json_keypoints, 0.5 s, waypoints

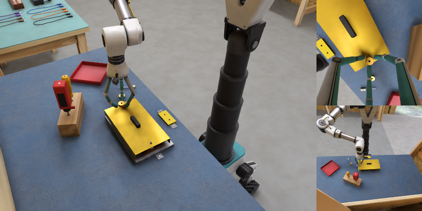R 492 -169 70, 0 1 -100, 40 -91 0, 33, tips 0 -23 199, 20 12 199, -20 11 199. Base. Camera 884 592 808, -45 -59 -67, -79 61 0
{"arm": {"points": [491.7, -169.5, 189.8, 481.4, -144.5, 69.9, 502.9, -193.2, 69.7], "thumb": [0.0, -22.9, 198.9], "index": [20.0, 11.8, 199.4], "middle": [-19.8, 11.4, 199.2]}, "base": [0.0, 0.0, 0.000]}

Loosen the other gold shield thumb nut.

{"arm": {"points": [492.7, -169.7, 190.6, 482.8, -147.9, 70.7, 503.0, -189.5, 70.5], "thumb": [0.0, -19.9, 198.9], "index": [16.0, 8.8, 199.4], "middle": [-15.8, 9.4, 199.2]}, "base": [0.0, -0.1, 0.000]}
